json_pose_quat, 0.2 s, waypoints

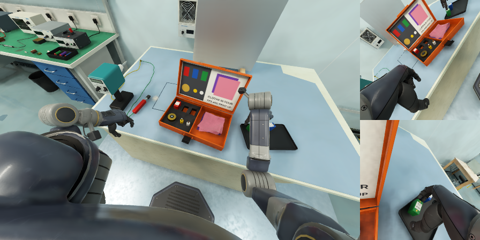R 565 -247 90, 0 0 -100, 66 -75 0, 64, tips 15 7 125, 24 86 125, 6 87 125, -10 40 66, -21 39 59. L 298 339 142, 0 0 -100, -90 43 0, 33, tips 15 -14 124, 15 -80 126, 7 -44 74, -10 -40 66, -22 -39 59. Base. Camera 101 21 616, 55 16 -82, 28 -96 0
{"right": {"position": [0.565, -0.247, 0.090], "rotation": [0.001, 0.936, 0.353, -0.001], "gripper": 0.064, "thumb": [0.015, 0.007, 0.125], "index": [0.024, 0.086, 0.125], "middle": [0.006, 0.087, 0.125], "ring": [-0.010, 0.040, 0.066], "little": [-0.021, 0.039, 0.059]}, "left": {"position": [0.298, 0.339, 0.142], "rotation": [0.001, 0.536, -0.844, 0.000], "gripper": 0.033, "thumb": [0.015, -0.014, 0.124], "index": [0.015, -0.080, 0.126], "middle": [0.007, -0.044, 0.074], "ring": [-0.010, -0.040, 0.066], "little": [-0.022, -0.039, 0.059]}, "base": [0.000, 0.000, 0.000]}

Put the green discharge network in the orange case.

{"right": {"position": [0.569, -0.277, 0.089], "rotation": [0.001, 0.945, 0.328, -0.002], "gripper": 0.065}, "left": {"gripper": 0.034, "middle": [0.007, -0.043, 0.074], "little": [-0.021, -0.039, 0.059]}}
